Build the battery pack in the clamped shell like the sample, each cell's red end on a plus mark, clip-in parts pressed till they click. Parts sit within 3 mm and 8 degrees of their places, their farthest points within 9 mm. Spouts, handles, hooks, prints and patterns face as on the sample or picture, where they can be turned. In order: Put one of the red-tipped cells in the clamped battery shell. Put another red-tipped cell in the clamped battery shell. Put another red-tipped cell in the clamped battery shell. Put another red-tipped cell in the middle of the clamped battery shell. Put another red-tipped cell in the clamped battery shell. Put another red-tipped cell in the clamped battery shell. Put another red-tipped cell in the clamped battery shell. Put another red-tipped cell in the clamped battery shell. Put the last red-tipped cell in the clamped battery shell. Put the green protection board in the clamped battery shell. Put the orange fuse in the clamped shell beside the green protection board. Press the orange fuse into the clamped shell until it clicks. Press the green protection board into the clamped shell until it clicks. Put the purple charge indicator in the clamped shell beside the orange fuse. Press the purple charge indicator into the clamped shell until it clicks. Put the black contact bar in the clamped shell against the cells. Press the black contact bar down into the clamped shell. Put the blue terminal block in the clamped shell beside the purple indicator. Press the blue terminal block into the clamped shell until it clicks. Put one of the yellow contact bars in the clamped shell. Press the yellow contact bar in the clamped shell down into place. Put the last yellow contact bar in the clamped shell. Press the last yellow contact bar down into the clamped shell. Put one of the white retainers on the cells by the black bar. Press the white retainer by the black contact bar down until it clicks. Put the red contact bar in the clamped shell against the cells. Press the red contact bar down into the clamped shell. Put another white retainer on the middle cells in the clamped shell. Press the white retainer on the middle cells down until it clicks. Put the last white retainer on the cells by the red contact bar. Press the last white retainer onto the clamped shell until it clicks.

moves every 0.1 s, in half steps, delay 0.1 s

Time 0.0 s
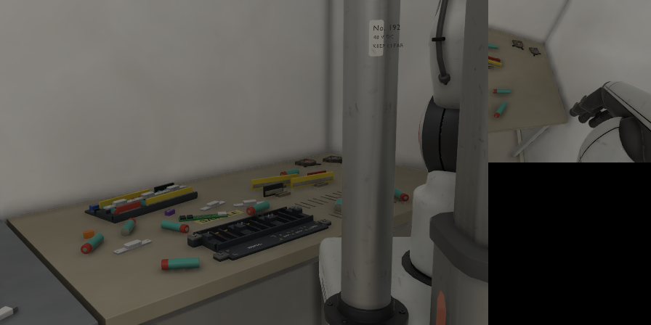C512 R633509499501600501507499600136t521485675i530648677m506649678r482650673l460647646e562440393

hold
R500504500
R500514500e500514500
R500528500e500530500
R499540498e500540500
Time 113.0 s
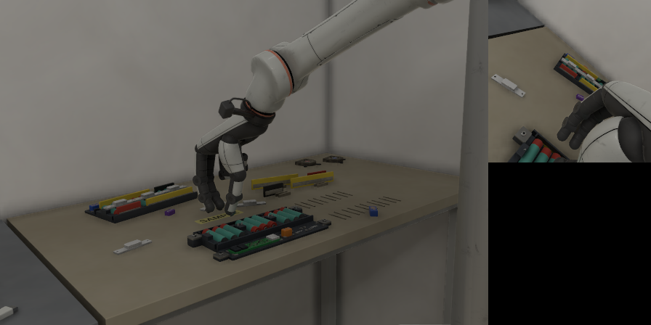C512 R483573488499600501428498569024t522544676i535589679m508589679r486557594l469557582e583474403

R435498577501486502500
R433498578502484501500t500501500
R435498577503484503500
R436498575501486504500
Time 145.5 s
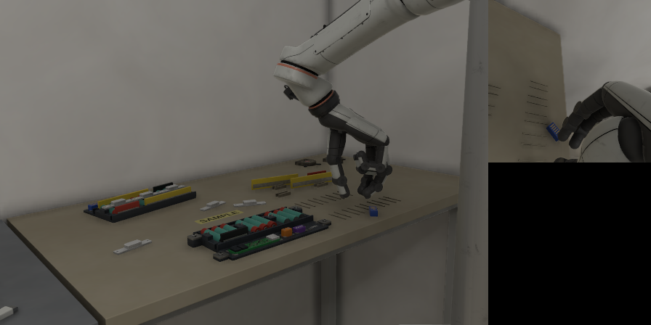C512 R557574508499600500599502517024t522544677i534589678m509590678r486557594l470555585e580477415

R541524519500534500500
R537532518499530498500
R527528513499522498500
R517514508500514500500
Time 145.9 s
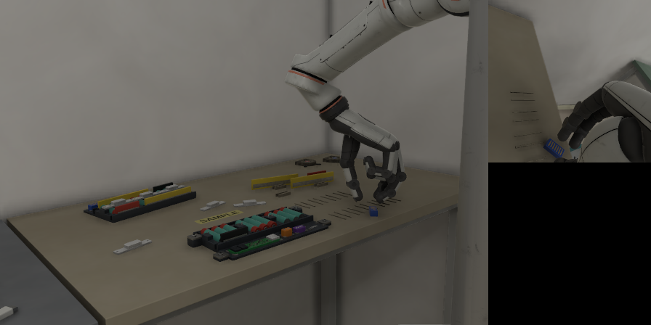C512 R566579512499600499600501491024t522544677i534589678m509590678r486557594l470555585e578480424

R509502502
hold
hold
hold
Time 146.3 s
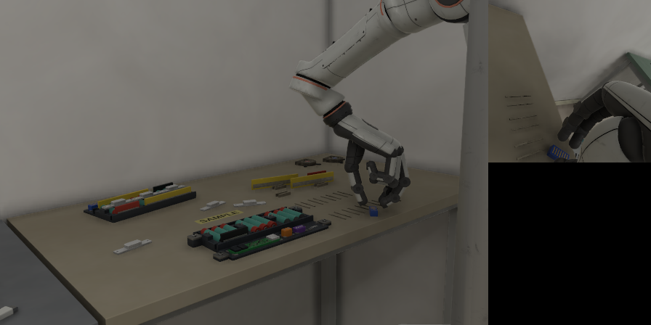C512 R568581513499600499599501485024t522544677i534589678m509590678r486557594l470555585e578482427

hold
R501498498
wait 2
R503508497
R503518495502502499500
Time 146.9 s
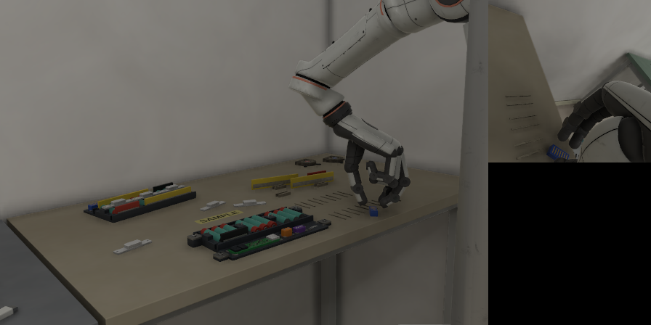C512 R567581513499600499599501485024t522544677i534589678m509590678r486557594l470555585e578482427

R503518497
R501510498
R502504499
hold
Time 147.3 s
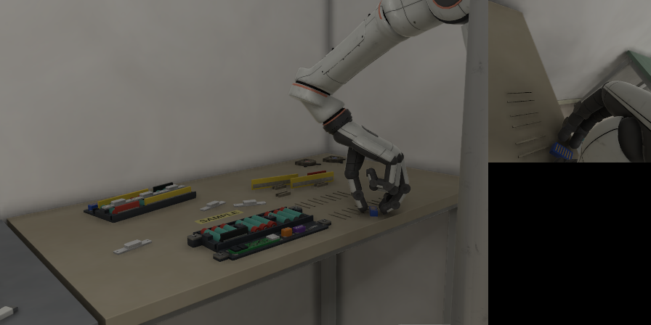C512 R568585513499600500599501484024t522544677i534589678m509590678r486557594l470555585e578482427

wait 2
Rt500506500i500494500m500495500
hold
Rt500506500i500494500m500495500
Rt500505500i500494500m500495500
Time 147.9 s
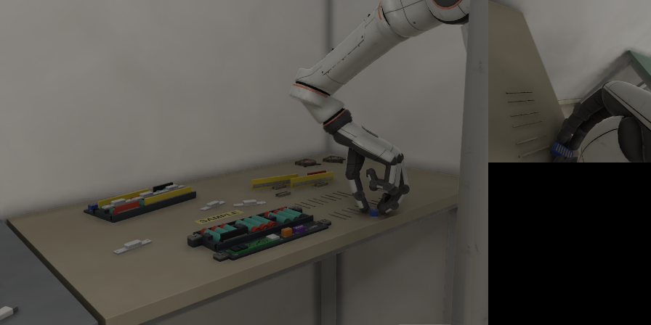C512 R568585513499600500599501484016t522548677i534584678m509586678r486557594l470555585e578482427

Rt500500499i500499500m500495500
Rt500504498i499498499m500499499r500500499l501500499
R501500498500492500500t500506498r500501496l501501497
R503498497500480500500t500507499i499497499m500500499r500500496l501500496
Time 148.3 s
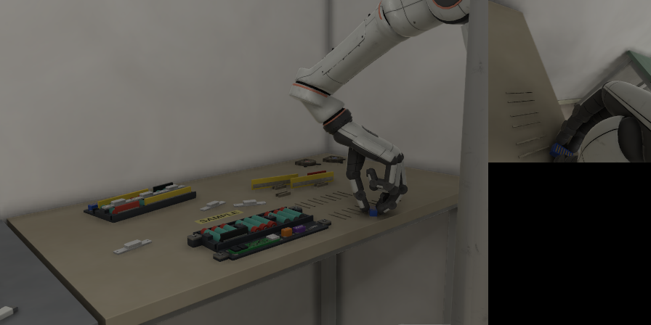C512 R568585513499600500599501484013t522548677i534582679m509583678r486557593l470555584e578482427

R505496496500474500500m500498499r500500496l500500496
R506496498500472500500r500501496l500501497
R506498498500470500500
R506498498502470501500
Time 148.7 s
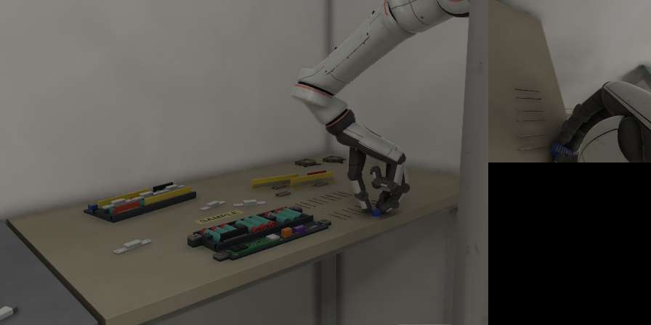C512 R568585513499600499600501502012t521550677i534582678m509584678r486558588l470556579e579480423

R506498498502470501500
R503498497500470500500
R503498497500472500500
R504498499502478499500
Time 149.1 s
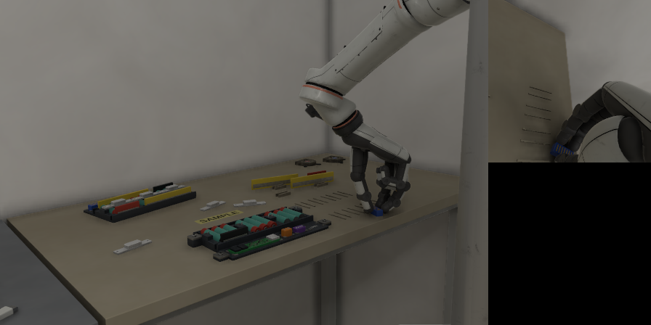C512 R569585513499600499597501525012t521550677i534582678m509584678r486558587l470557579e582477417

R504498499502488499500
hold
hold
R501498498500500500500t501504499i500498500l500500499
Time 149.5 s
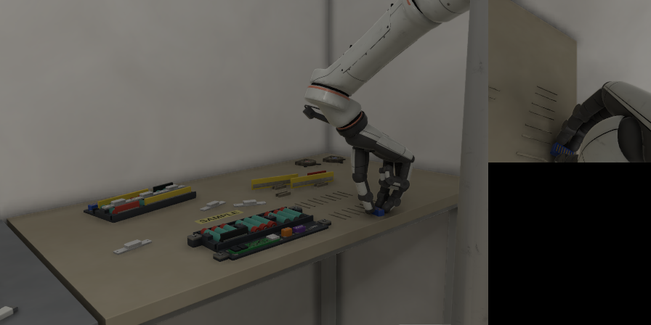C512 R569585513499600500593501536012t521550677i534582678m509584678r486558587l470557579e584476414

Rt500501500i500499500m500499500l500500499
Rt500499500i500501500m500501500l500500501
Rt500499500m500502500l500500501
Rt500498500i500502500m500502500
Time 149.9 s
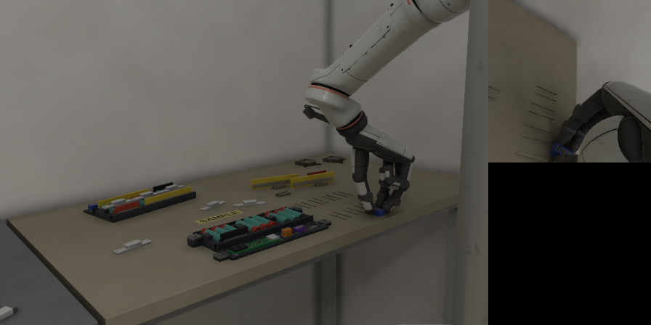C512 R569585513500600500593500536013t521549677i534583679m509584678r486558587l469557578e584476414

Rt500497500i500503500m500503500
Rt500494500i500506500m500505500r500500501l501500501
Rt500496500m500503500r500500503l501500502
Rt500498499m500501500r500498504l500500502
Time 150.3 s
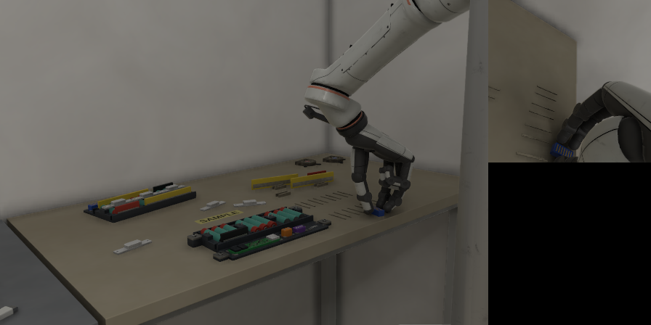C512 R569585513500600500593500536021t521545677i534587679m509588678r486558587l469557579e584476414

Ri500500499r500498504l500500502
Rr500500503l500500502
R502492499r500500503l500500502
R502486499
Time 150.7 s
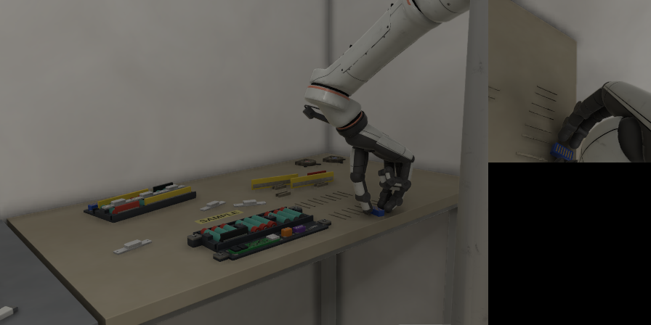C512 R569585513500600500593500536024t521543676i534589678m509589678r486557592l469557582e584476414

R502480499500498500500l501499501
R502478499500496500500l501499501
R501484498500494500500l501499501
R501496498500494500500
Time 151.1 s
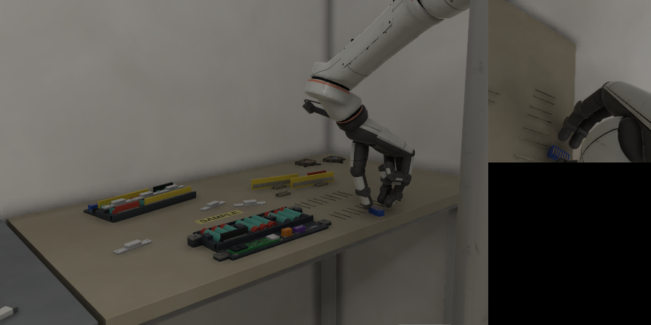C512 R569581513500600500593500537024t521543676i534589678m509589678r486557594l470556584e585475412

R502502499500496500500l500500501
R502502499
hold
hold
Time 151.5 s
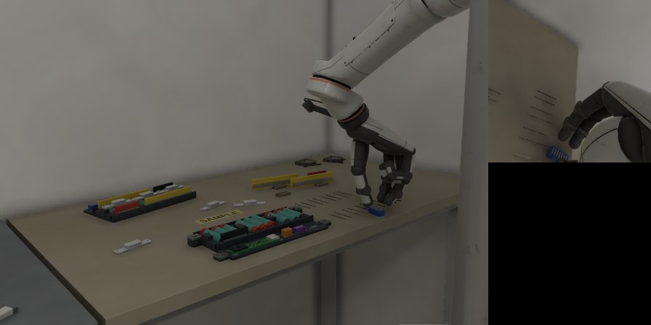C512 R569581513500600500592500540024t521543676i534589678m509589678r486557594l470556585e585475411

hold
R501506498501498502500
R501514498
R502516499
R502516499
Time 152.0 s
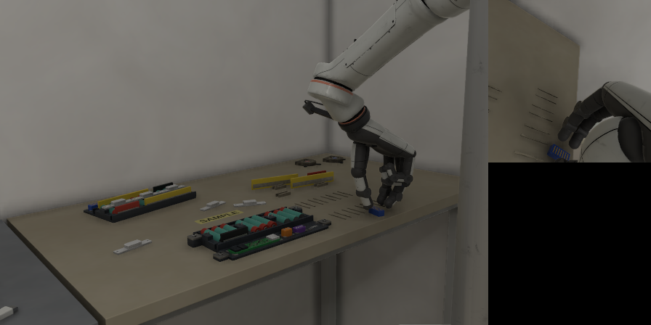C512 R569583513499600500591501541024t521543676i534589678m509589678r486557594l470556585e585475411

R501512498
R501508498
R500504500
hold
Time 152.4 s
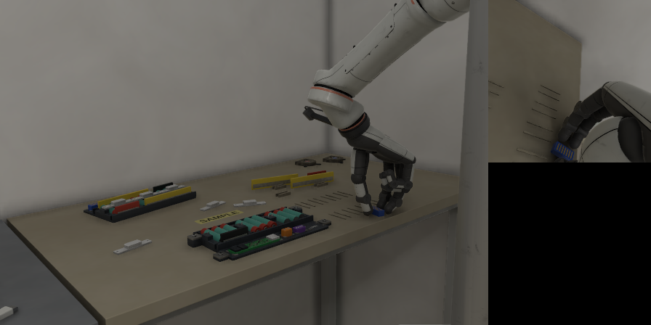C512 R569586513499600500591501541024t521543676i534589678m509589678r486557594l470556585e585475412

Rt501500500
hold
Rt501502500i500498500m500497500
Rt501504500i500496500m500495500
Rm500495500
Rt501505500i500496500m500495500
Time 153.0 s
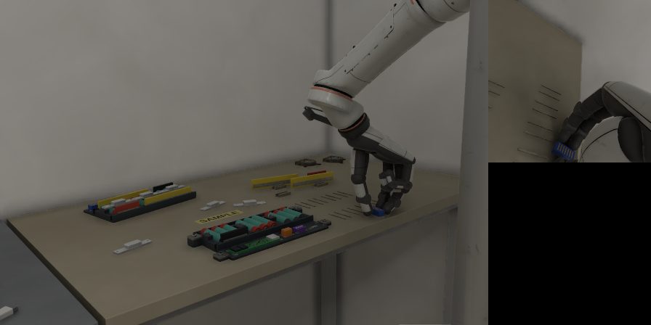C512 R569586513499600500591501541020t521544677i534586678m509586678r486557594l470556585e585475412

Rt501505500i500496500m500495500
Rt501505500i500496500m500495500
Rt501506500i500496500m500495500
R504502499t501503499i499500500m500499499
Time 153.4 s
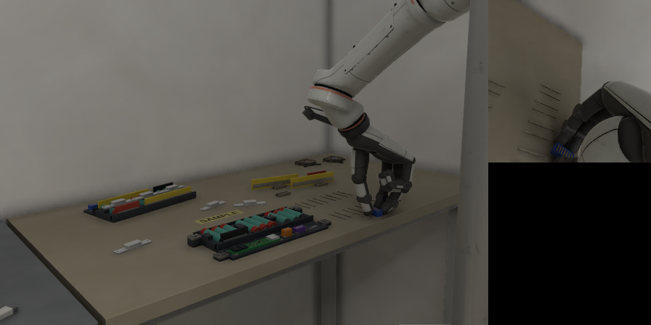C512 R569585513498600500591501541014t521546677i534582678m509581678r486557594l470556585e585475412

Rt501507498i499499499m500498498r499501498l501500498
Rr500500496l501500496
R504500499t501508498i500497499m500497499r500500496
R504494499r500500496l501500496
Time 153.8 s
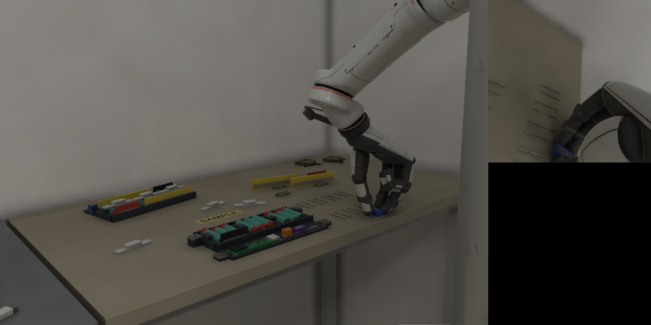C512 R569586513498600500591501541013t521547677i533582678m509580678r486557591l470556582e585475412

R502482499502498499500r500500496l500501496
R498460499502496499500r500501496
R494446495500492500500
R489456491499482498500r499502498l500501498
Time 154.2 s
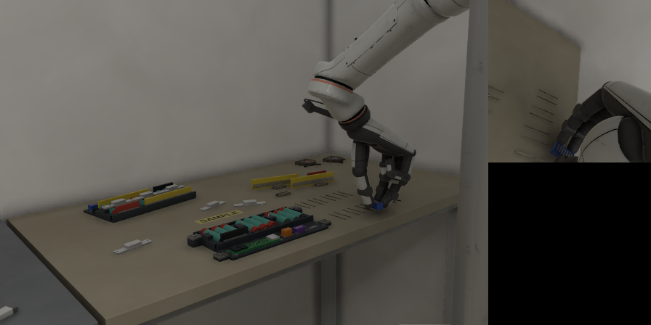C512 R569580513499600501590501543012t521548677i534582678m509581678r486557586l470557578e586475410

R483472486501474498500
R477486486502468499500
R475494484502464499500
R477500484502464499500
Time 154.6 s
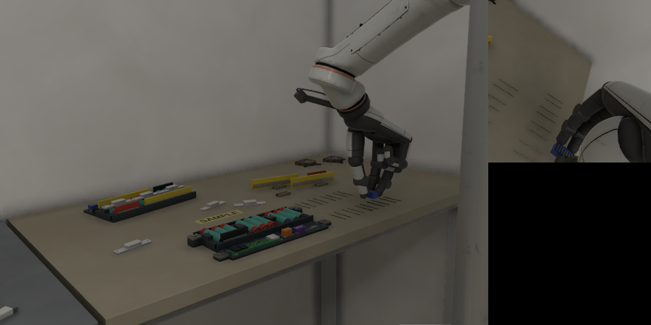C512 R565574510500600501579499561012t521548677i534582678m509581678r486558584l469558576e589473403

R476498482502464499500
R474498483502464499500
R475498484502464499500
R477500484502464499500
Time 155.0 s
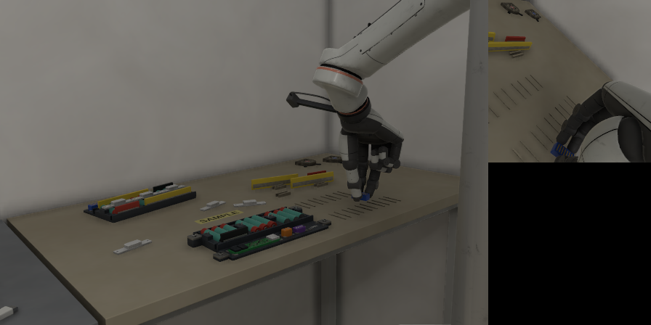C512 R558575507501600503559497580012t521548677i534582678m509581678r486558584l469558576e593472396

R477498484502464501500
R477498484502464501500
R477498484502464501500
R475498484502464501500
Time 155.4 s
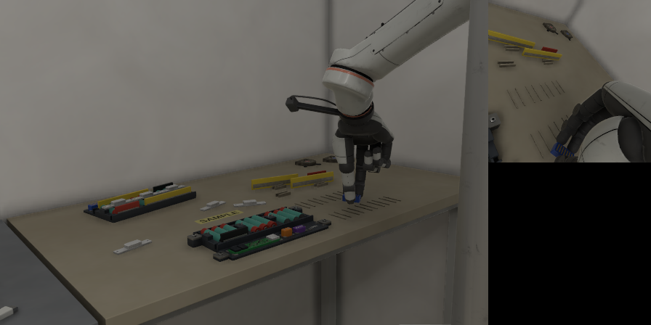C512 R553575504501600505535495594012t521548677i534582678m509581678r486558584l469558576e597472389

R475498484502464501500
R476500482501464502500
R477498484501464502500
R477498484502464501500
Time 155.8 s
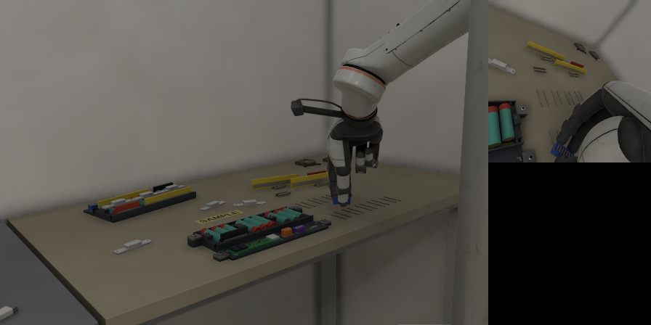C512 R547575500500600506508494600012t521548677i534582678m509581678r486558584l469558576e601473384

R477498484502464501500
R477500484501464502500
R477498486501464502500
R477500484501464502500
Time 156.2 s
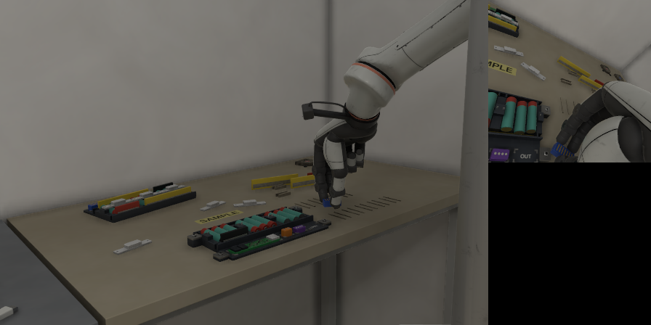C512 R541574497499600508480492598012t521548677i534582678m509581678r486558584l469558576e603473380

R477500484501464502500
R477498486501466504500
R478498488501468504500
R480500487501470502500
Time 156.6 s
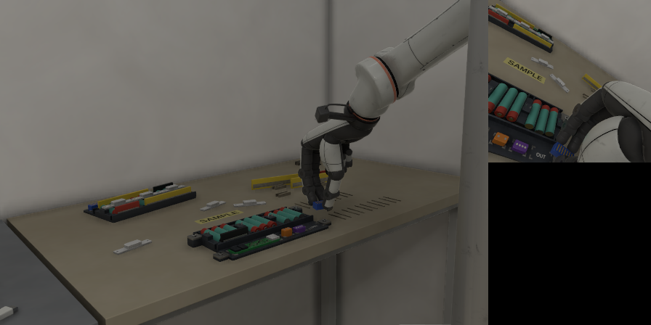C512 R536574494497600509454491589012t521548677i534582678m509581678r486558584l469558576e603473378

R482504489501474502500
R487514491499482504500
R494528495499490502500
R499530498499496502500t500506499r500501499
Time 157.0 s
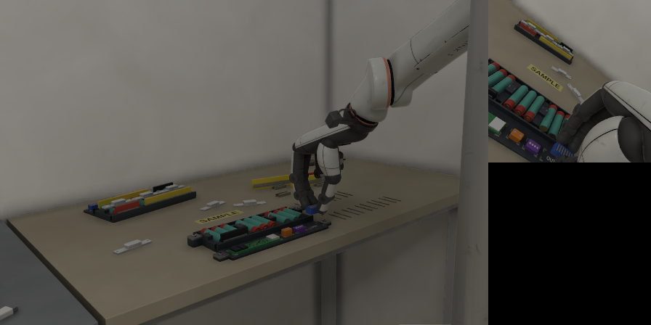C512 R532577492495599509440490580012t521548677i534582678m509581678r486559584l469558576e602473379

R499522498
R500510500
hold
R502500499
